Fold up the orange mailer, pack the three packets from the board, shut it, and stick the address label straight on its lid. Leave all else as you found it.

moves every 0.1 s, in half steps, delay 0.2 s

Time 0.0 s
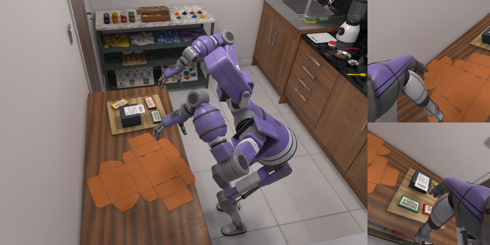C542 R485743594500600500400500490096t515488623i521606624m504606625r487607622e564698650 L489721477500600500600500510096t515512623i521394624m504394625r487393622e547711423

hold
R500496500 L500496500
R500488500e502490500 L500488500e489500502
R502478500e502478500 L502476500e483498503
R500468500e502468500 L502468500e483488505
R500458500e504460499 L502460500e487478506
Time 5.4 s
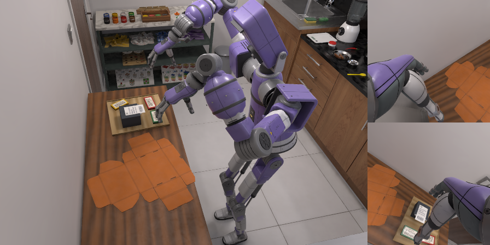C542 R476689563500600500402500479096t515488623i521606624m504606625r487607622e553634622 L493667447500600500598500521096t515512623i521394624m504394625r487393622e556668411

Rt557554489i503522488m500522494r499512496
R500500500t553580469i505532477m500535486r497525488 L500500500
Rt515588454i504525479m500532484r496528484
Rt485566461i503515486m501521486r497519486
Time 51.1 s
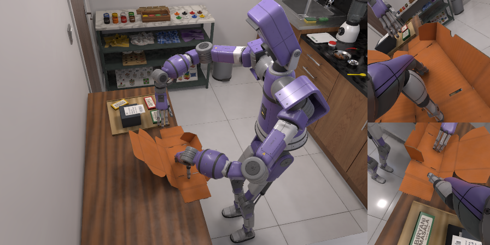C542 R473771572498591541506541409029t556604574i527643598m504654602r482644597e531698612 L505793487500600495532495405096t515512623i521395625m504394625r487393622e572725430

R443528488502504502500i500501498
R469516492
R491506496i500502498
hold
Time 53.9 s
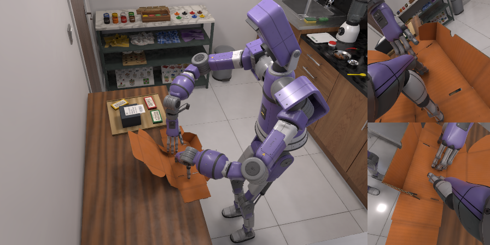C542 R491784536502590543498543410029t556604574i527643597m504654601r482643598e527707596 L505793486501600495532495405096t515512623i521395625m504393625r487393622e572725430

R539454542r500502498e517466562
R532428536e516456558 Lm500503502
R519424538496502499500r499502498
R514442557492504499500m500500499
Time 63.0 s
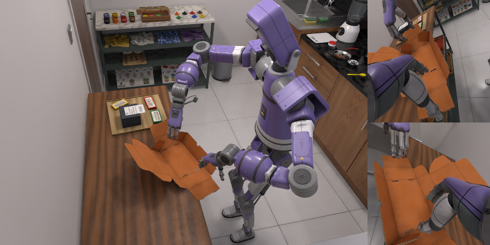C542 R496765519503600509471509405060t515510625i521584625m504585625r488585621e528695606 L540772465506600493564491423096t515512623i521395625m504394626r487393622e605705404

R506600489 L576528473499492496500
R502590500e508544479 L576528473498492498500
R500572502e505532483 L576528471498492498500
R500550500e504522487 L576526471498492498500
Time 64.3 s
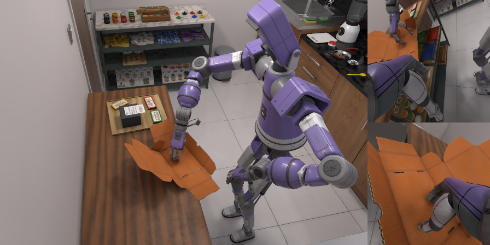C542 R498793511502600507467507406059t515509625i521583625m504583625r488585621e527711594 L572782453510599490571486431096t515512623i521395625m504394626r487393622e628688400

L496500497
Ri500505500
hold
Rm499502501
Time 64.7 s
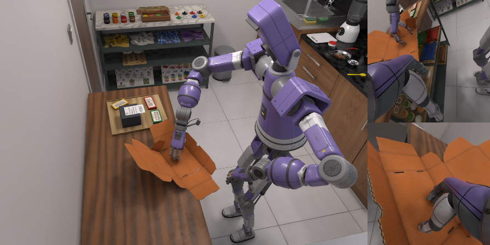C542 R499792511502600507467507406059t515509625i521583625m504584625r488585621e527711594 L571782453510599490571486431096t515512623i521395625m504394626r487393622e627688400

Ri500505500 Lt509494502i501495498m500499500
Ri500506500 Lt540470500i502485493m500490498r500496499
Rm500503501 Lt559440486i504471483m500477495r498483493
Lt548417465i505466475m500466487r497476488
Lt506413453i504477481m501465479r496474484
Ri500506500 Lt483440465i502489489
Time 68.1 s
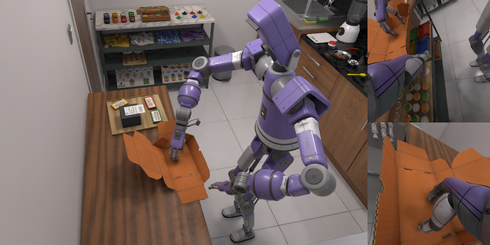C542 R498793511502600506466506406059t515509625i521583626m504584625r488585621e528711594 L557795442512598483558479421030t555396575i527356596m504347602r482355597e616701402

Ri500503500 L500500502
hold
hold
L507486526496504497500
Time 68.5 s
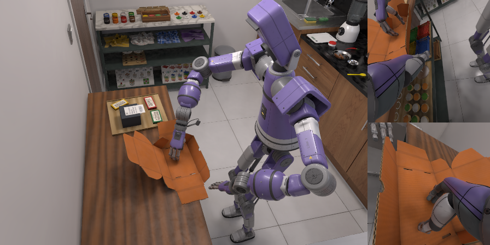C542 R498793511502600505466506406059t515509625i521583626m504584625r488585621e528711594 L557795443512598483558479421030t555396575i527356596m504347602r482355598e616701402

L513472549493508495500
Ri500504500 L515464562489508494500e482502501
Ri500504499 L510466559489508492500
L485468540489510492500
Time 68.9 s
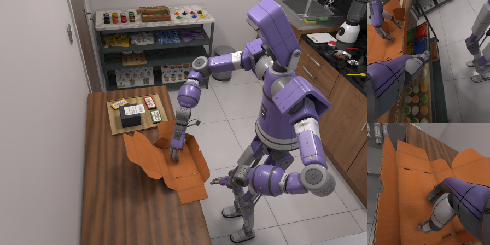C542 R498793511502600505466506406060t515509625i521583626m504584625r488585621e528711594 L559791449514597479555475420030t555396575i527356596m504347602r482355598e616701402

L454472516491512494500
Rm500500501 L433474498493512495500
R505516505 L425478490493512495500r500499499
Ri499501501 L416478493492514497500
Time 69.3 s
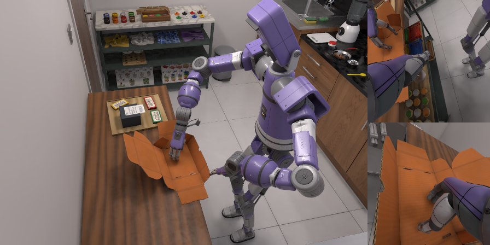C542 R498793511502600506466506406060t515509625i521585625m504584625r488585621e528711594 L554785456516594471547467418030t555396575i527356596m504347602r482355598e608704403

L414478503491518496500
Ri500501501 L414478515492520497500
L418480526492520499500
Rm501501501 L432494540496512499500r497499498
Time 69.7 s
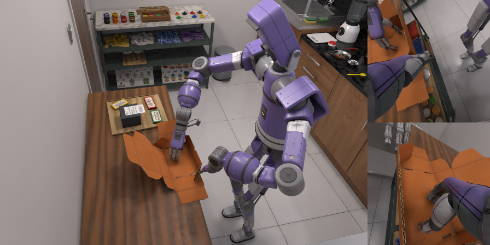C542 R498793511502600506466506406060t515509625i521585625m504584625r488585621e528711594 L537780455516592463536460416030t555396575i527356596m504347602r484356599e595708407

L451506556m499498498r499499498
L477514569i498498497m500497497r500500499
Rm500503501 L498516567500500502500i499497496r501500500e471516527
Rm500503501 L507512542i500498497
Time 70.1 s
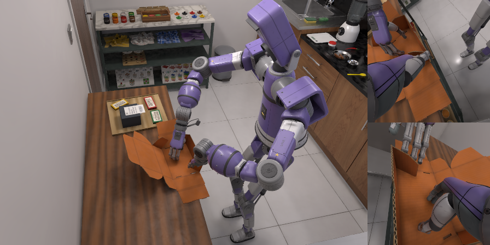C542 R498793511502600506466506406059t515509625i520583625m504583625r488585621e528711594 L525779463514591460529458414029t555396575i527358599m504347603r482354596e580712415

Ri501503500m500503501 L502502511r500501501
L490484476
Rm500503501 L480462454502498500500i501496494
Rm500504501 L480436452502496500500i501496494
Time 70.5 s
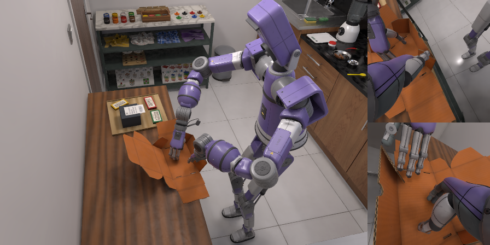C542 R498793511502600506466506406059t515509625i520584625m504583625r488585621e528711594 L526780470514591460529458414029t555396575i526359600m505346602r482355597e576714418

Ri501504501 L488424455502492500500i501496495
L491442439502490500500
Ri502504501 L491476415502486498500i501498498
Rm500504501 L491500405500486498500i500498497
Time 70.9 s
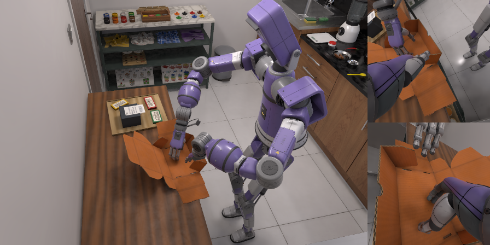C542 R498793511502600506466506406059t515509625i520584625m504584625r488585621e528711594 L522767460514591462533459415030t555396575i526357598m505346602r482355597e579708414

L488506400500486500500i500498497
Ri502504500 L478512407500486500500i500500499
L467518415498488500500i500501502e496494499
L444528437498492500500
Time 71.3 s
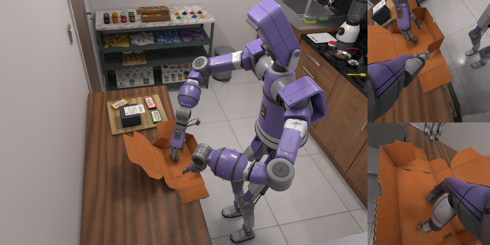C542 R498793512502600505465506406060t515509625i521584626m504584625r488585621e528711594 L521766440518592464542460418031t555396575i527355595m505346602r482355597e585704409

Rm499504501 L425536454498492500500
Ri502504500 L415542462496494499500i500501500
L417540464496494499500
L447526478
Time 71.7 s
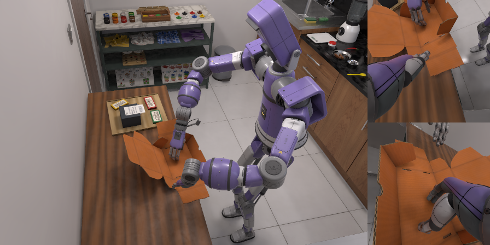C542 R498793512502600505465506406060t515509625i521584626m504584625r488585621e528711594 L509773427522591465547459422030t555396575i527356597m505346602r482355597e580705412

hold
L496502499
Ri501503500
L496506501
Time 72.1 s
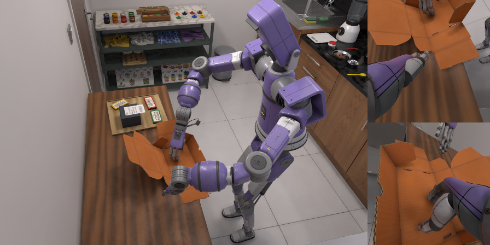C542 R498793511502600505466506406060t515509625i521585625m504584625r488585621e528711594 L500777424523591465548458423030t555396575i527357596m505346602r482355597e569708420

L481528503500498500500
L468548506500496500500
L470546529
Ri501502500m499505501 L482530552
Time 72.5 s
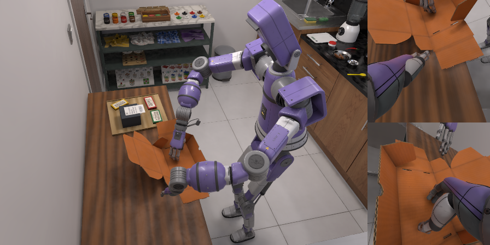C542 R498793511502600506466506406060t515509625i521585625m504584625r488585621e528711594 L498780424523591465549458424030t555396575i527357596m505346602r482355597e568709422

L510510557
L536494549e535496462
L555484543
L563482542
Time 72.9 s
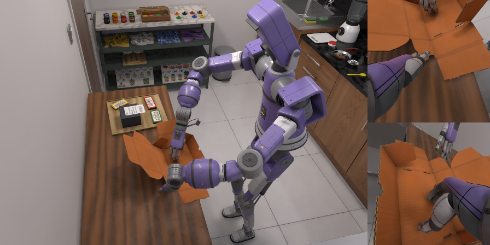C542 R498793511502600505466506406060t515509625i521585625m504584625r488585621e528711594 L497785433523591464550458424030t555396575i525357596m505346602r482355597e564712427

Ri500501500 L566482541500496498500i502500500
L565484542500494498500
L556488547502494500500
Ri501501501m500506502 L547492555502494500500i502500501
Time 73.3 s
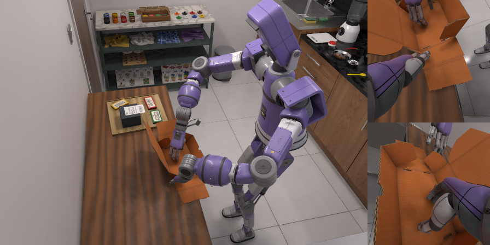C542 R498793511502600506466506406060t515509625i521585625m504584625r488585621e528711594 L510781442524590464551457426030t555396575i526357597m505346602r482355597e575711417

R503516505 L523498565
L501504571i501500501
Ri501500500 L483510572i499500500
Rm500506501 L469514568
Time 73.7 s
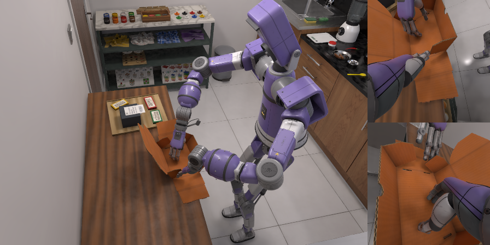C542 R498793511502600506466506406060t515509625i521585625m504584625r488585621e528711594 L518780454524591466554458427030t555396575i528357597m504347602r482355597e579711415

L453518555i499499499
L448522541e450510550
Ri500500501 L463516524r501500500
L488504508500500500500
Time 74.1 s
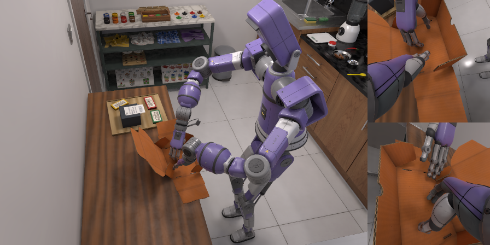C542 R498793511502600506466506406060t515509625i521585625m504584625r488585621e528711594 L511783467525591466554458427030t555396575i527356597m504347602r482356598e571715423

L527490495
Rm500506501 L555474490r499500500
L555446488
L541424487r499499500
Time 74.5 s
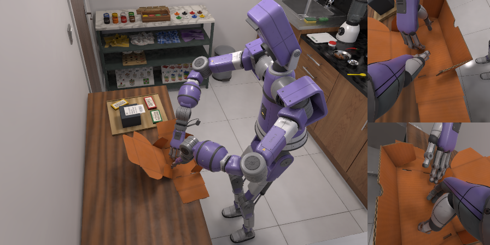C542 R498793511502600505466506406060t515509625i521585626m504585625r488585621e528711594 L512783469525591466554458427030t555396575i527356597m505347602r483356598e568715425

Ri500499500 L538428472504498501500r500499499
L545452453508496503500
Rm500504501 L557482431511494508500r500499498
L563508420515494509500r500498497
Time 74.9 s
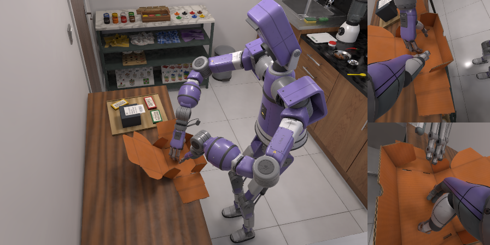C542 R498793511502600505466505406061t515509625i521585626m504585625r488585621e528711594 L521769465524592468555460427030t555396575i527356597m505346602r482355598e576709416

L566522415515492509500
L566528419514492511500
Rm501504501 L570542427514492511500
L571556436514492511500r500497497
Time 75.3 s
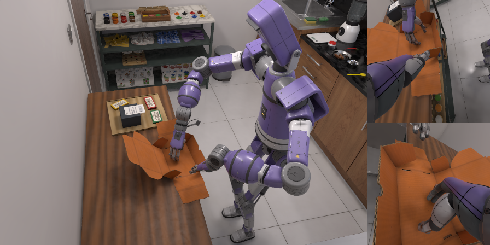C542 R498793511502600505466506406060t515509625i521584626m504585625r488585621e528711594 L535770449518596478561471426030t555396575i527356597m505346602r483357600e598703404

L572564442514490511500
Ri500500499 L574568442514490513500r500497497
L569566446514490513500r500498497
L564562449512492512500
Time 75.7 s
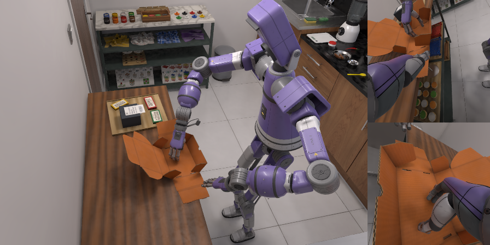C542 R498793511502600505466506406060t515509625i521584626m504585625r488585621e528711594 L548780437512599488567483428030t555396575i527356597m505346602r483355598e618695400

L541542463507494507500
L515518484r500499498
Ri499499501 Lr500499498
Rm500503502
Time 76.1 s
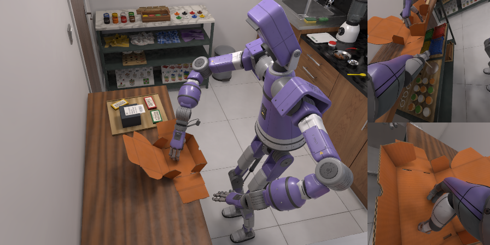C542 R498793511501600506466506406061t515509625i521585625m504585625r488585621e528711594 L561793427504600496572495431030t555396575i527356597m505346602r483356599e625691400

L500500500
hold
L498510500
L492536501
L485554503
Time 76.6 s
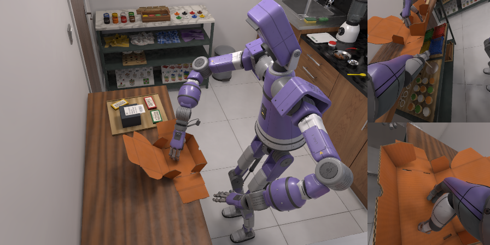C542 R498793511502600505466506406060t515509625i521584625m504585625r488585621e528711594 L561793427504600496572495431030t555396575i527356597m505346602r483358601e625691400

L478550510
Rm501503502 L470534517e471532505
L465516522
L463504524
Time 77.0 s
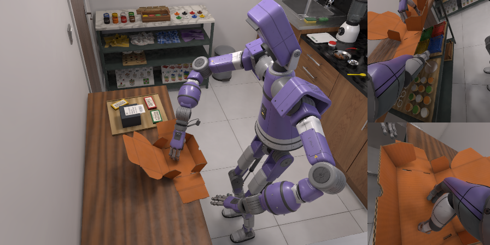C542 R498793511502600505466506406060t515509625i521584625m504585625r488585621e528711594 L559801428504600497572495431030t555396575i527356597m505346602r483358601e621698401

L463500526
L462490528
L472472519
Ri500501500 L479456514500502502500m500499498
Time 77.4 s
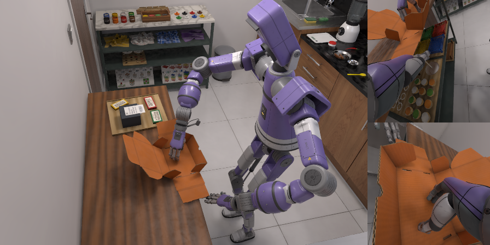C542 R498793511501600506466506406060t515509625i521584625m504584625r488585621e528711594 L552803433504600497572495431030t555396575i527356597m504348603r483358601e616703402

L477444514502504502500
L471440515504506503500
L465436516507510505500m500499500
Rm501503501 L462438519507512505500m500500501
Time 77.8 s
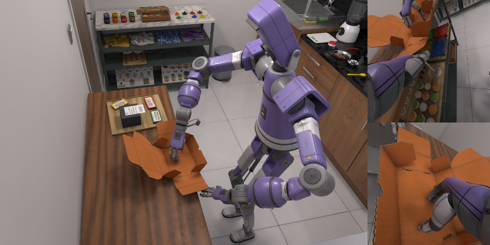C542 R498793511501600506466506406060t515509625i521584625m504584625r488585621e528711594 L547795437503600496571495430030t555396575i527356597m504347602r483358601e615700401

L460438527504514503500i500503502m500499500
L459442535500512500500i500502502m500501500
L458446543500510500500i500498497m500501500
L460452552502508500500i500498497m500499498
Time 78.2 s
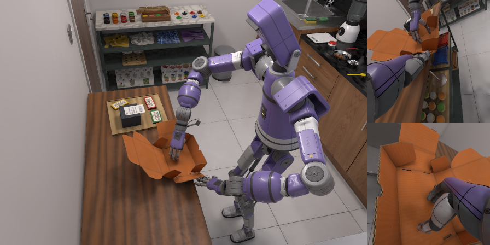C542 R498793511501600506466506406060t515509625i521584625m504585625r488585621e528711594 L539782441500600500565500424029t555396575i527358599m504347602r483358601e614698401

L461460558502508500500e456504506
L468468553500506500500i500499498m500499499
L480484531i500499500m500498498
Rm500503502 L500498500
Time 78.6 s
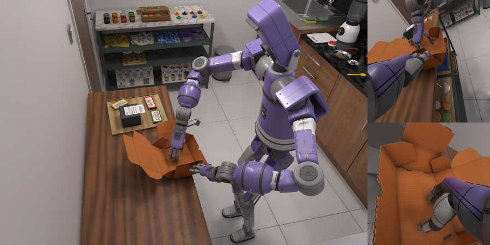C542 R498793511501600506466506406060t515509625i521584625m504585625r488585621e528711594 L531772451500600500560500420029t555396575i527357597m504349604r483358601e606699402

L517506464502498500500m500498498
L529506440502494500500m500498498
L537502432500492500500i500499498m500498498
L540492436500490500500
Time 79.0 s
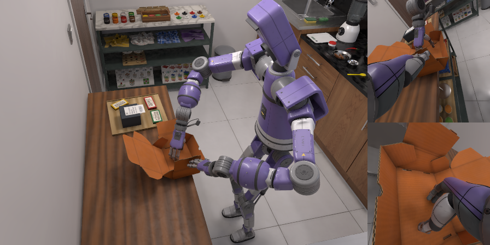C542 R498793511502600505466506406060t515509625i521584625m504585625r488585621e528711594 L530770452500600500560500420030t555396575i527356597m504347602r483358601e605699402

Rm500503501 L541482440500488500500i500500499
L536480450500490500500i500501501m500500501
L519488475500494498500
Lm500501501
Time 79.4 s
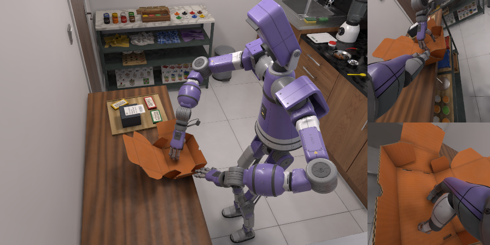C542 R498793511501600505466506406060t515509625i521584625m504584625r488585621e528711594 L538768439499600500565500424031t555396575i527356595m504346601r483358601e617692400

L498500500
hold
Lt502501500i500501501r500499499
Ri501501501 Lt516514508i500507508m501505505r499499499
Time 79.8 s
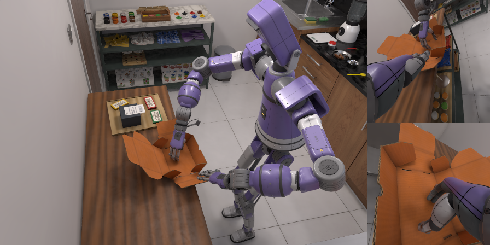C542 R498793511502600505466506406060t515509625i521584625m504585625r488585621e528711594 L541767436500600500567500426030t555396575i527357597m504346602r483358601e621690400

Lt523541526i499515515m501517514r501536519
Lt507570542i498530523m502533520r505584510
Ri501501500 Lt466589543i497530520m502536517r507596470
Rm500502501 Lt445577526m501526510r506563448
